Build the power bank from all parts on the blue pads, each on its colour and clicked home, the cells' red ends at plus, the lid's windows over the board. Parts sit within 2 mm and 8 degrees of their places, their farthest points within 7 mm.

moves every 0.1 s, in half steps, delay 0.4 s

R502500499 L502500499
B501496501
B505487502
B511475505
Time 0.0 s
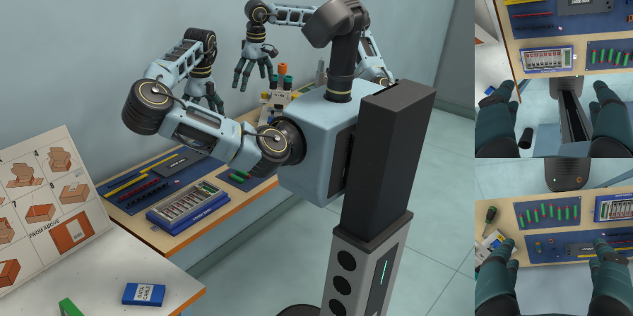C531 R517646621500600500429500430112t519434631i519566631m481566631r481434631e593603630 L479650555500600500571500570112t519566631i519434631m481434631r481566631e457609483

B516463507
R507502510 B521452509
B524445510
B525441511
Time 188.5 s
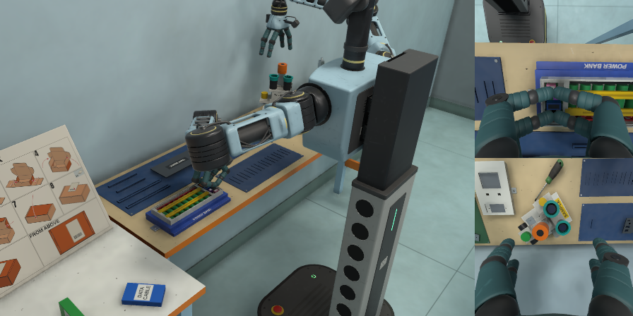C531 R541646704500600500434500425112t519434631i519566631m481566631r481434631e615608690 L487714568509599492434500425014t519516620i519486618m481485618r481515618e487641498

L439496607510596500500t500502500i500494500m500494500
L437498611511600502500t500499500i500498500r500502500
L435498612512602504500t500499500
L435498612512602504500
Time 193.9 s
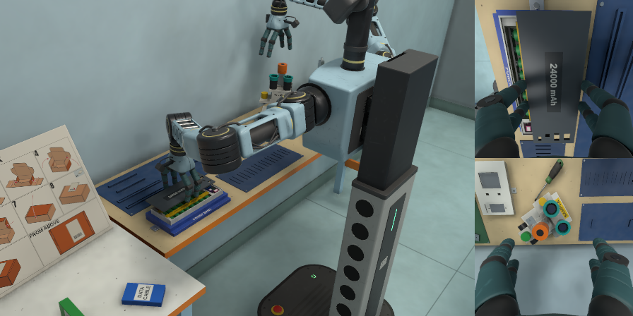C531 R541646704500600500434500425112t519434631i519566631m481566631r481434631e615608690 L464712558500600500425500566076t519546632i519454631m481454631r481546631e494637490

hold
L514500492
L524502483
L533502477
L533504477
L523508484
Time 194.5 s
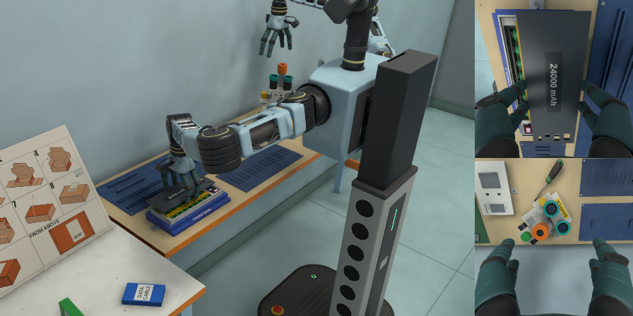C531 R541646704500600500434500425112t519434631i519566631m481566631r481434631e615608690 L465712558500600500425500566076t519546632i519454631m481454631r481546631e495637490

L513514491
L505512497
hold
hold
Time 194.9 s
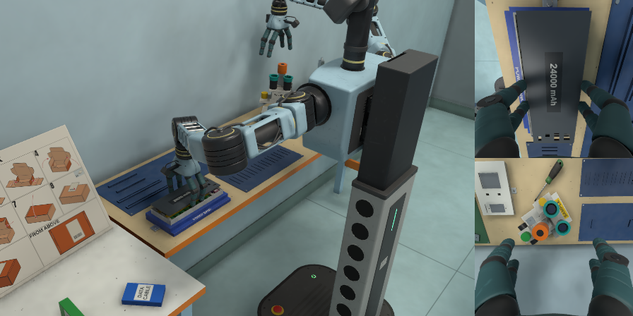C531 R541646704500600500434500425112t519434631i519566631m481566631r481434631e615608690 L469713554499600500425500566076t519546632i519454631m481454631r481546631e498636487

hold
Lt500495500i500510500m500510500r500489500
Lt500498500i500503500m500503500r500496500
L500500500t500501500i500499500m500499500r500501500
L503496500t500503500i500497500m500497500r500503500
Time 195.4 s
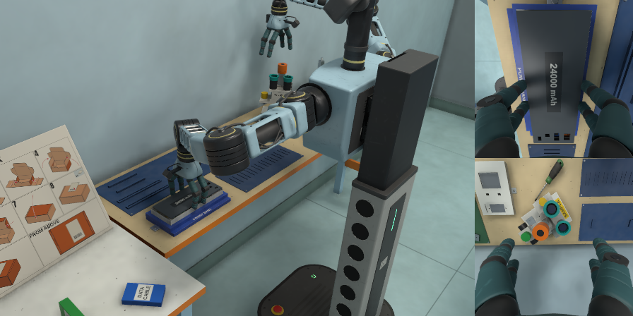C531 R541646704500600500434500425112t519434631i519566631m481566631r481434631e615608690 L469714554499600500425500566079t519547631i519452631m481452631r481548631e498636487

L503492500t500503500i500497500m500497500r500503500
L503490500
Lm500498500r500502500
L503498500t500501500
Lt500501500i500499500
Lt500501500m500499500r500501500
hold
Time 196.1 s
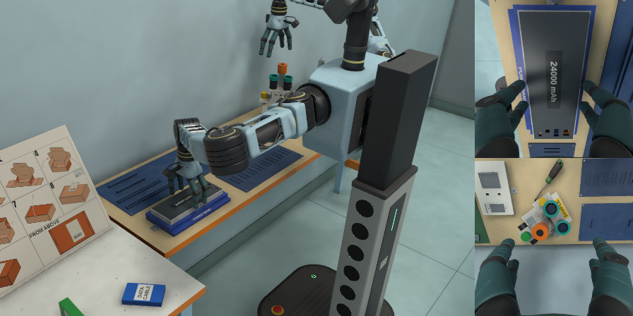C531 R541646704500600500434500425112t519434631i519566631m481566631r481434631e615608690 L469713554500600500425500566083t519550631i519450631m481450631r481550631e499636486

hold
L502500499502500499500t500491496i500510494m500510493r500490493
L502502499t500489491i500512491m500512490r500488490
L502504499t500489489i500511490m500511490r500489490
L502504499t500491499i500513499m500514498r500486498
L502504499t500499498i500503495m500503496r500497496
